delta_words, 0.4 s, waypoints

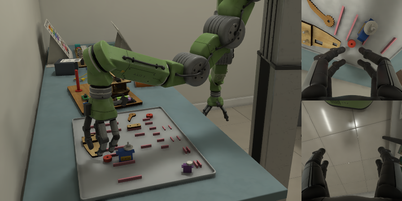R 362 794 1720, 0 100 0, -100 0 -6, 126, tips 18 -74 147, 18 74 147, -18 74 147, -18 -74 147. L -157 433 776, -8 99 -7, 64 0 -77, 32, tips 18 24 147, 18 -24 147, -18 -24 147, -18 23 147. Base. Camera 1314, -1 36 93, 100 3 0

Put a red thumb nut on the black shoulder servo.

R right 0 tipaway 0t500500500i500500500m500500500r500500500 L down 41 away 2t500500500i500500500m500500501r500500500
